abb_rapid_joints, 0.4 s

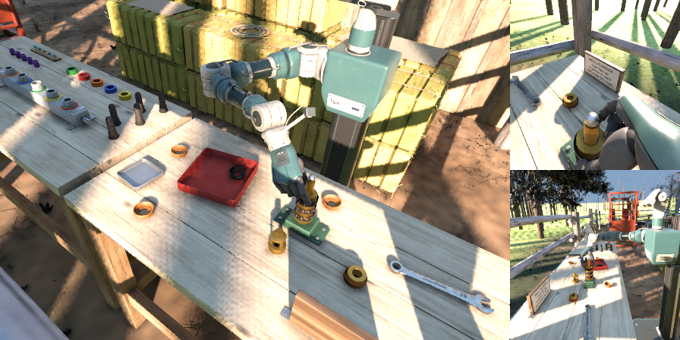R joints 84 35 -80 104 84 -49 50, 522 93 135, -27 47 -84, 87 50 0, 37, tips 15 11 124, 15 83 125, 6 43 74, -10 40 66, -21 39 59. Torso joints 578. Base. Camera 1125 300 731, -65 -40 -65, -56 83 5
MoveAbsJ [84.2,35.4,-80.3,103.7,84.3,-49.4,49.7], vmax, fine, tool0;
g_MoveTo 37.3;
Set_thumb [15.0,10.6,124.3];
Set_index [15.3,82.7,125.5];
Set_middle [6.4,43.1,74.0];
Set_ring [-10.1,40.3,65.6];
Set_little [-21.1,39.3,59.3];
Set_torso [578.4];
Set_base [0.0,0.0,0.0];

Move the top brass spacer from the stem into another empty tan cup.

MoveAbsJ [84.2,35.5,-80.3,103.8,84.3,-49.4,49.8], vmax, fine, tool0;
g_MoveTo 27.1;
Set_thumb [15.0,19.6,124.3];
Set_index [15.3,74.7,125.5];
Set_middle [6.5,43.1,73.4];
Set_ring [-10.1,40.3,65.7];
Set_little [-20.9,39.4,59.8];
Set_base [0.0,0.1,0.0];
